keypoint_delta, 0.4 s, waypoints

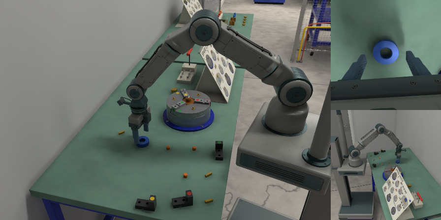R -131 790 1018, 0 100 0, 39 0 92, 80. Base. Camera 1679, -2 55 84, 100 4 0

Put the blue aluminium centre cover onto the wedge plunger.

R501522500 B500500500
